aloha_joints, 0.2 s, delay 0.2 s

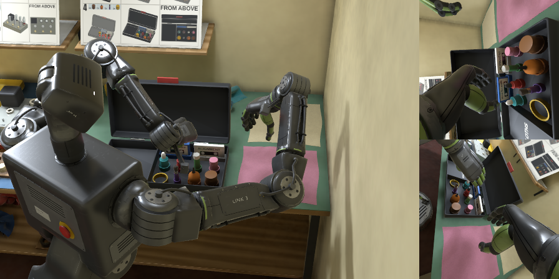R joints 73 29 -45 70 91 -94 -48, 558 -145 1017, 1 0 -100, 9 100 0, 59, tips 15 10 124, 21 84 125, 4 84 125, -12 85 122, -28 87 109. L joints 106 9 -116 117 55 -100 79, 441 76 950, 19 64 -74, -96 29 0, 47, tips 15 -16 124, 21 -78 126, 4 -78 125, -13 -78 122, -27 -80 109. Torso joints 402. Base. Camera -446 -770 1953, 60 49 -63, 60 -80 -4
[1.855, 0.156, -2.020, 2.048, 0.961, -1.740, 1.380, 0.49, 0.015, -0.016, 0.124, 0.021, -0.078, 0.126, 0.004, -0.078, 0.125, -0.013, -0.078, 0.122, -0.027, -0.080, 0.109, 1.270, 0.500, -0.783, 1.225, 1.580, -1.633, -0.846, 0.62, 0.015, 0.010, 0.124, 0.021, 0.084, 0.125, 0.004, 0.084, 0.125, -0.012, 0.085, 0.122, -0.028, 0.087, 0.109, 0.402, 0.000, 0.000, 0.000]

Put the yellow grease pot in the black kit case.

[1.931, 0.392, -2.118, 2.270, 0.742, -1.530, 1.220, 0.52, 0.015, -0.015, 0.124, 0.021, -0.079, 0.126, 0.004, -0.080, 0.125, -0.013, -0.080, 0.122, -0.027, -0.083, 0.109, 1.271, 0.500, -0.783, 1.226, 1.580, -1.633, -0.846, 0.62, 0.015, 0.010, 0.124, 0.021, 0.084, 0.125, 0.004, 0.084, 0.125, -0.012, 0.084, 0.122, -0.028, 0.087, 0.109, 0.402, 0.000, 0.000, 0.000]
